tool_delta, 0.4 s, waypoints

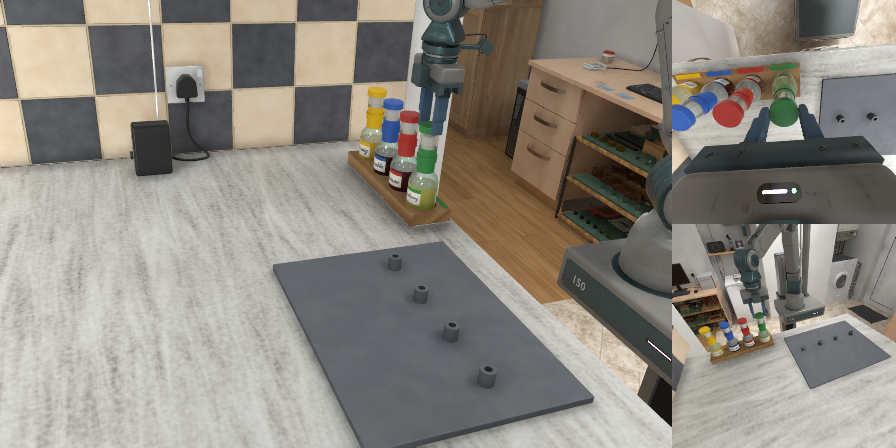R 201 400 1161, -1 100 1, 35 1 -94, 41. Camera 603, 3 47 88, 100 -6 0

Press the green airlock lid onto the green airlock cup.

R500500510500500500490
